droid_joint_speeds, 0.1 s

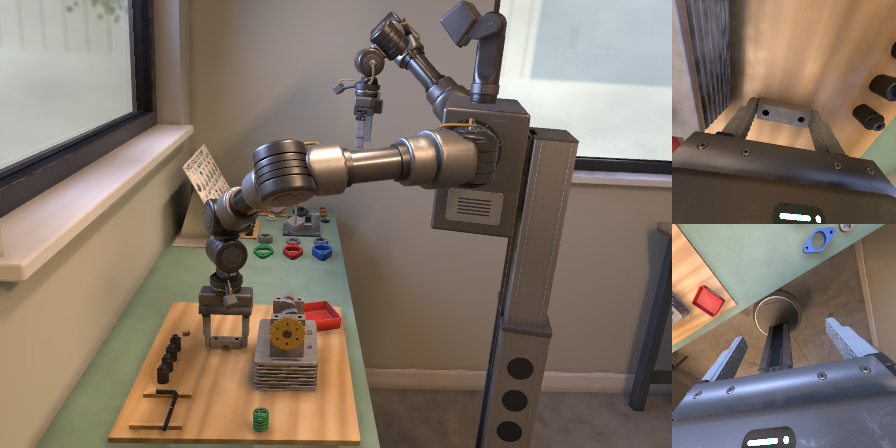R joints 132 28 -89 133 -77 40 -159, 352 -160 1272, 0 0 -100, 0 -100 0, 110. L joints 89 38 -124 85 -56 2 64, 540 354 888, 0 0 -100, 96 27 0, 69. Torso joints 842. Base. Camera 92 1431 1533, 19 -93 -30, -97 -22 6

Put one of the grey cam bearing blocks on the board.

[0.00, 0.00, 0.00, 0.00, 0.00, 0.00, 0.00, 0.00, 0.00, 0.00, 0.00, 0.00, 0.00, 0.00, 0.00, 0.25, 0.000, 0.000, 0.000, 0.00]
